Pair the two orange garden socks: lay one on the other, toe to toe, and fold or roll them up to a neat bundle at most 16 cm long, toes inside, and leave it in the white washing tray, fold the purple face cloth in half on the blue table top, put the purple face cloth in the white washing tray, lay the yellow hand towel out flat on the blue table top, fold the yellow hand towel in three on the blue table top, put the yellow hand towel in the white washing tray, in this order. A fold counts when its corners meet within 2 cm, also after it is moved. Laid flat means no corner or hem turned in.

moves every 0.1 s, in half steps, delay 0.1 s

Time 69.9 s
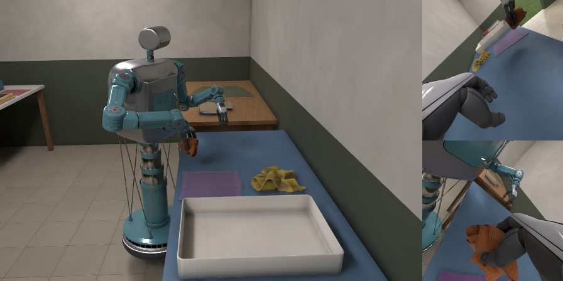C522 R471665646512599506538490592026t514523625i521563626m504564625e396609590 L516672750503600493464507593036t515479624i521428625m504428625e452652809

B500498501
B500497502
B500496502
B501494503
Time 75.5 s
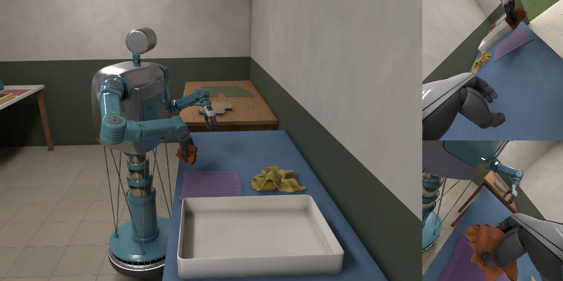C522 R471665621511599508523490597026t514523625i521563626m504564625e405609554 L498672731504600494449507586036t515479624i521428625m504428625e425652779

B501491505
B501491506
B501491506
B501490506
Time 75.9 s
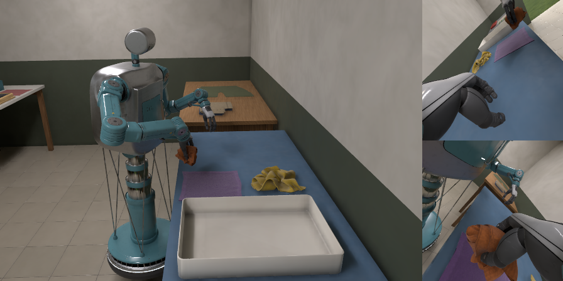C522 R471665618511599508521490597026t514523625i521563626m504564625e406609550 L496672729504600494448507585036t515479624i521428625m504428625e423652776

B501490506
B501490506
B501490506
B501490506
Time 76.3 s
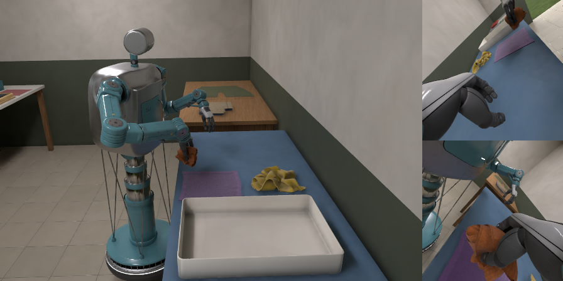C522 R471665615510599508519490598026t514523625i521563626m504564625e408609546 L494672726504600494446507584036t515479624i521428625m504428625e420652772

B501490506
B501491505
B501492505
B501493504
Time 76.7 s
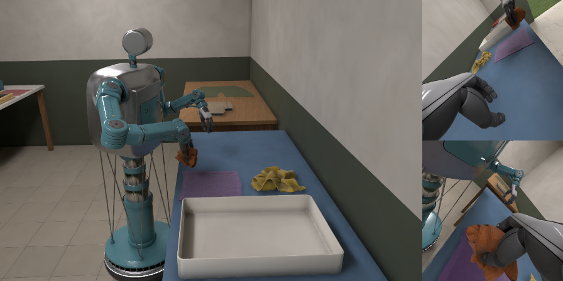C522 R471665613510599508518490598026t514523625i521563626m504564625e409609542 L492672724504600494445507583036t515479624i521428625m504428625e417652768

B500494504
B500495503
B500496503
B500497502
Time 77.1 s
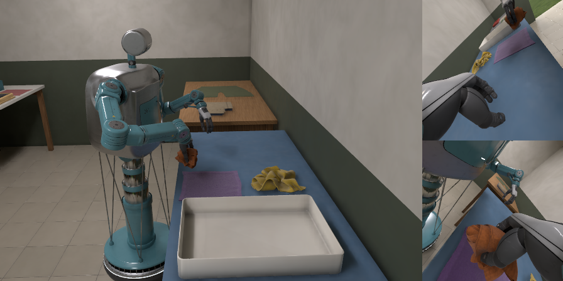C522 R471665611510599508516490598026t514523625i521563626m504564625e410609539 L491672722504600494444507582036t515479624i521428625m504428625e415652766

hold
hold
B501499500
B501497501
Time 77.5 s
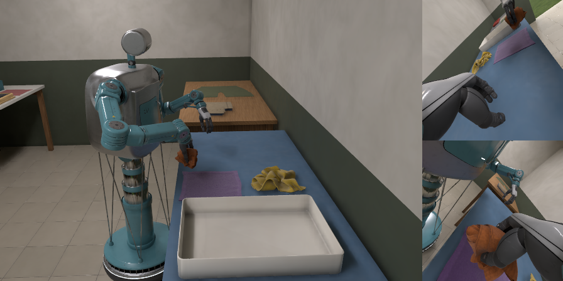C522 R471665611510599508516490598026t514523625i521563626m504564625e410609539 L491672722504600494444507582036t515479624i521428625m504428625e415652765

B500496503
B500495504
B501494504
B501493504
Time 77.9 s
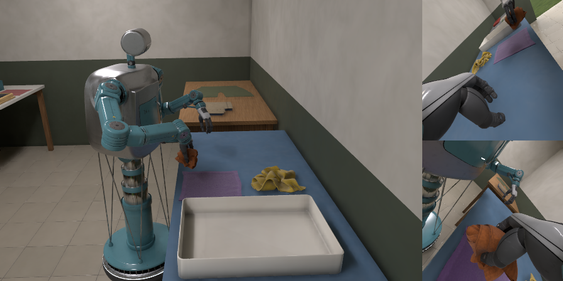C522 R472665610510599508515490598026t514523625i521563626m504564625e411609538 L490672721504600494443507582036t515479624i521428625m504428625e414652764

B501492505
B501491505
B501490506
B501490506
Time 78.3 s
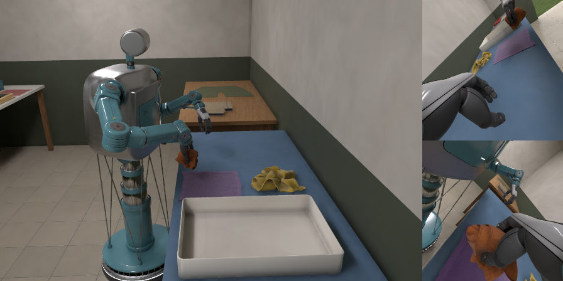C522 R472665607510599508514490599026t515523625i521563626m504564625e413609534 L489672719504600494442507581036t515479624i521428625m504428625e412652760

B501490506
B501490506
B501490506
B501490506
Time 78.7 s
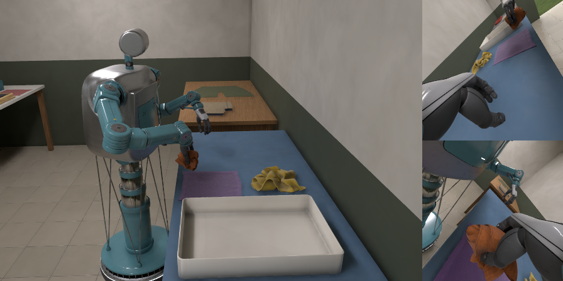C522 R472665604510599509512490599026t515523625i521563626m504564625e414609531 L487672716504600494440507580036t515479624i521428625m504428625e410652757

B501490506
B501491505
B500493504
B500494504
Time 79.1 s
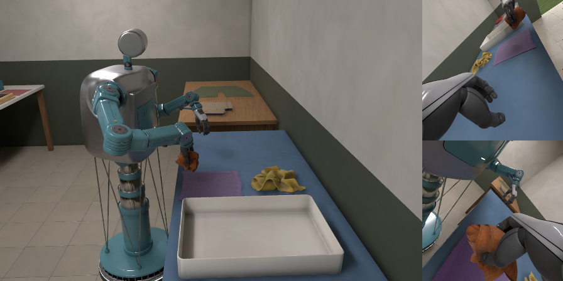C522 R473665601510599509510490599026t515523625i521563626m504564625e416609527 L486672714504600494439507579036t515479624i521428625m504428625e408652753

B501494504
B501495503
B500497502
B500498501
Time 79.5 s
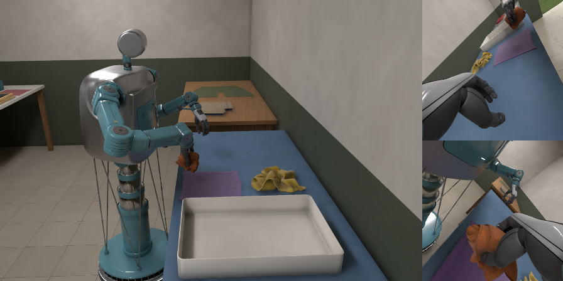C522 R473665600509599509509490599026t515523625i521563626m504564625e417609525 L485672712504600495438507578036t515479624i521428625m504428625e406652750

hold
hold
B500498501
B500496502
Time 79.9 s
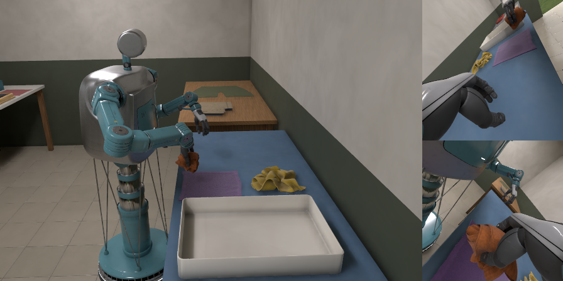C522 R473665600509599509509490599026t515523625i521563626m504564625e417609524 L485672712504600495438507578036t515479624i521428625m504428625e406652750

B501495503
B501494504
B501493505
B501492505
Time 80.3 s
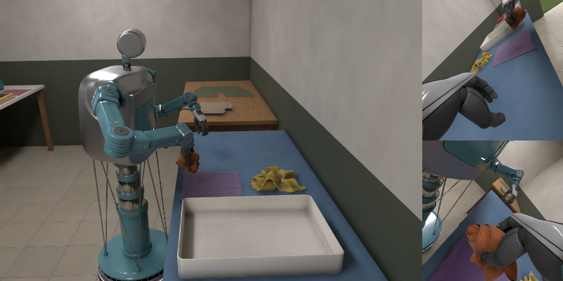C522 R474665598509599509508490599026t515523625i521563626m504564625e418609522 L484672711504600495437507577036t515479624i521428625m504428625e405652748

B501491505
B500491505
B501491506
B501490506
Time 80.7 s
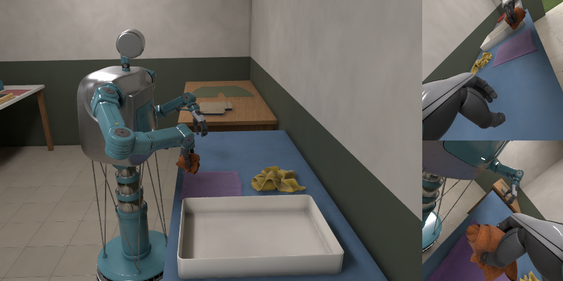C522 R474665596509599509507490599026t515523625i521563626m504564625e420609519 L483672709505600495436507576036t515479624i521428625m504428625e403652745

B501489506
B501490506
B501490506
B501490506
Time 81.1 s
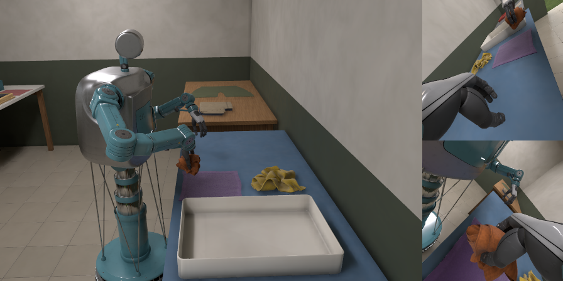C522 R475665593509599509505490599026t515523625i521563626m504564625e422609515 L481672706505600495435507575036t515479624i521428625m504428625e401652740

B501491506
B501492505
B501493504
B501494504
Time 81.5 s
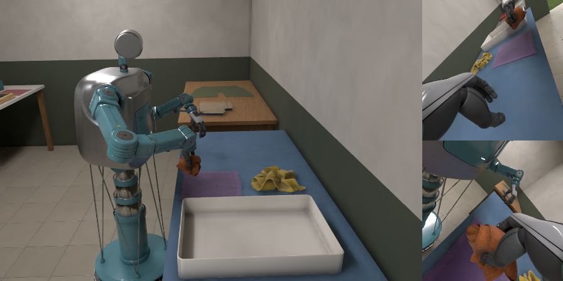C522 R475665590509599510503490599026t515523625i521563626m504564625e424609512 L480672703505600495433507574036t515479624i521428625m504428625e399652736

B500495503
B500496503
B500497502
hold
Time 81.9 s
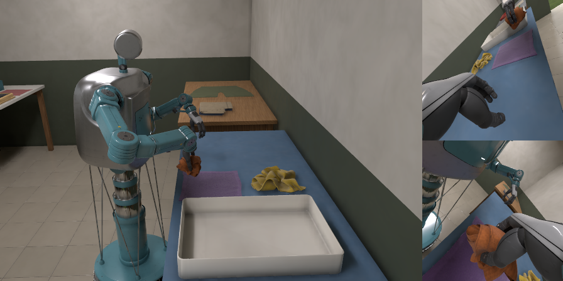C522 R475665589509599510502490599026t515523625i521563626m504564625e425609510 L479672702505600495433507573036t515479624i521428625m504428625e398652734

B500499500
B500499501
B500497501
B501496502
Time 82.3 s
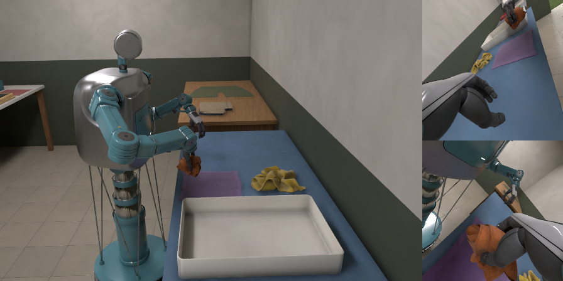C522 R476665589509599510502490600026t515523625i521563626m504564625e426609509 L479672702505600495432507573036t515479624i521428625m504428625e398652734

B501495503
B501494504
B500493504
B500492505
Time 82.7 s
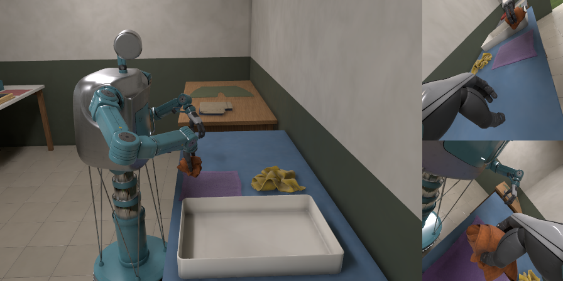C522 R476665587509599510501490600026t515523625i521563626m504564625e427609507 L478672700505600495432507573036t515479624i521428625m504428625e397652732

B501491505
B501491506
B501490506
B501490506
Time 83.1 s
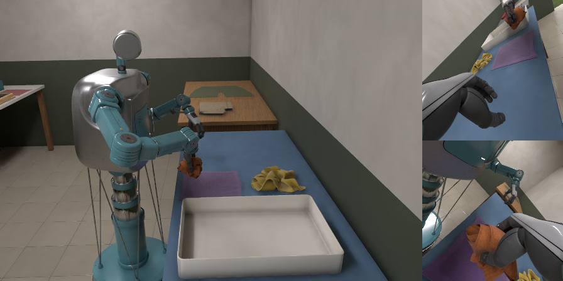C522 R477665585509599510499490600026t515523625i521563626m504564625e429609504 L477672698505600495430507572036t515479624i521428625m504428625e395652728

B501490506
B501490506
B501490506
B501490506
